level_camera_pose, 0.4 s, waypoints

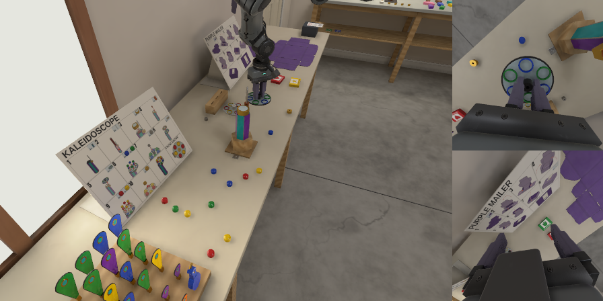R 80 407 1535, -11 98 15, 84 1 55, 94. L 136 612 1034, 0 100 0, -93 0 -38, 19. Base. Camera 778, 0 67 74, 100 1 0
R520602634489598515584501555094 L534653509500600500407500462019 B500500500

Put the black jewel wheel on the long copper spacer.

L526616492500600500407500462000
